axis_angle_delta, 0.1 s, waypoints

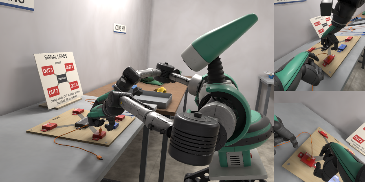R 521 28 71, -3 12 -99, 100 9 -2, 12, tips 18 28 106, 18 66 108, 7 44 74, -10 40 66, -21 39 60. L 470 147 80, 6 -40 -91, -88 41 -23, 12, tips 20 -40 106, 15 -92 126, 6 -43 74, -10 -40 66, -22 -40 60. Base. Camera 122 1085 419, 24 -95 -19, -96 -26 8

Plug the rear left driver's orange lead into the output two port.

right position: -0.1 -0.6 2.1; rotation: 0.29 0.54 -0.79 7.7; gripper: 1.3; thumb: 0.0 0.0 0.0; index: 0.0 0.0 0.0; middle: 0.0 0.0 0.0; ring: 0.0 0.0 0.0; little: 0.0 0.0 0.0
left position: -0.4 2.0 -0.1; rotation: 0.24 0.23 0.94 12.4; gripper: 1.8; thumb: -0.2 1.3 0.0; index: 0.1 1.5 -1.8; middle: 0.0 0.0 -0.1; ring: 0.0 0.0 0.0; little: 0.0 0.1 0.0
base: 0.0 0.0 0.0
